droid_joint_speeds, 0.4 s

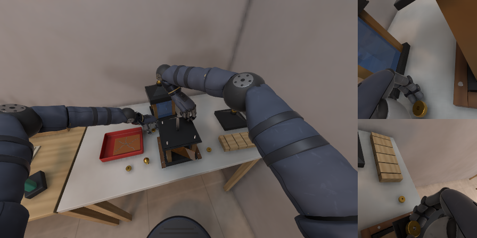R joints 100 -8 -116 45 113 -116 173, 560 -38 179, 0 0 -100, -58 -82 0, 19, tips 15 29 124, 23 63 124, 6 62 124, -10 40 65, -21 39 59. L joints 91 38 -122 85 80 -22 18, 613 158 15, 2 0 -100, -78 63 -2, 34, tips 15 -22 124, 23 -71 126, 6 -71 125, -10 -40 66, -22 -39 60. Torso joints 696. Base. Head 0 45. Camera 131 0 590, 71 0 -70, 0 -100 0

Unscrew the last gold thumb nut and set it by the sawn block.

[0.00, 0.24, 0.32, 0.72, -0.75, 0.10, -0.63, 0.99, 0.006, 0.041, -0.030, -0.004, -0.028, -0.012, -0.002, -0.024, -0.014, 0.000, 0.000, -0.006, 0.003, 0.003, -0.007, 0.00, 0.00, 0.00, 0.00, -0.01, -0.01, 0.01, 0.63, 0.000, 0.000, 0.000, 0.000, 0.000, 0.000, 0.000, 0.000, 0.000, 0.000, 0.000, 0.000, 0.000, 0.000, 0.000, -0.001, 0.000, 0.000, 0.000, 0.00, 0.00]
